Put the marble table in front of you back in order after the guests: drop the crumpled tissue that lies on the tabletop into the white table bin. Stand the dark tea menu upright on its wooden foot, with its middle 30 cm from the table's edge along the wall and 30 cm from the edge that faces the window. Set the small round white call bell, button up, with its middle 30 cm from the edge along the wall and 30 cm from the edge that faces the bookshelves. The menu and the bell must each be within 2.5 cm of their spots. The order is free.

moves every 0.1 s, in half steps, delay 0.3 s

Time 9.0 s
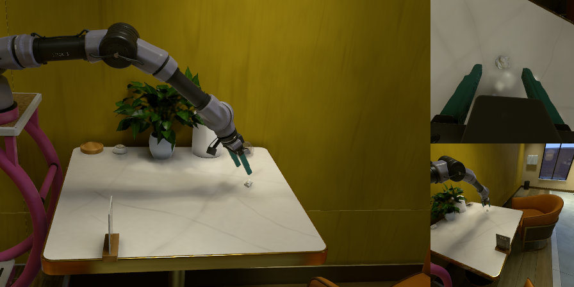C522 R538690655542587527554500416060e433578622

R516552512
R515552513
R515540511
R509526508
R505518503
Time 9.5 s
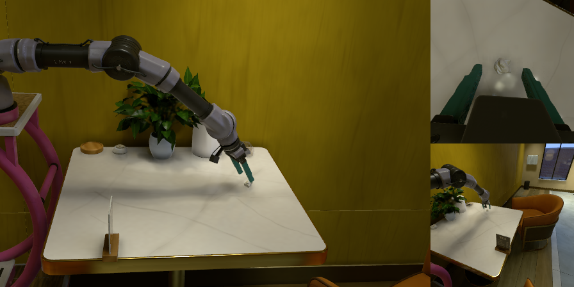C522 R542701657542587527554501416060e435592625

R502508501
hold
hold
R499496502498500499460
R499496502498500499460
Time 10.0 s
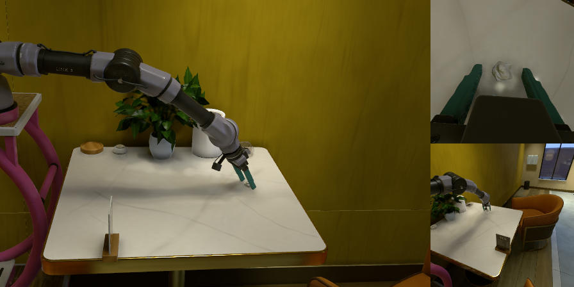C522 R543706658542587527554500416060e435599627

R499498502500500500460
R497498501500500500460
R497498501500500500486
hold
hold
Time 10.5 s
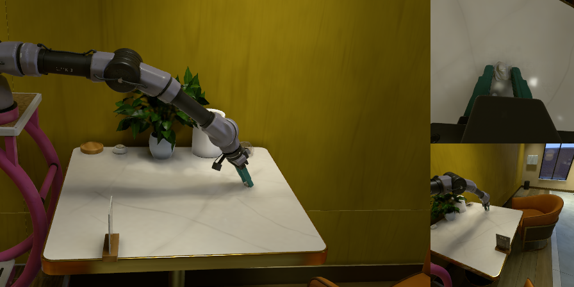C522 R543706658542587527554500416021e435599627

R499496502500500500497
hold
hold
R498496499
R498486499
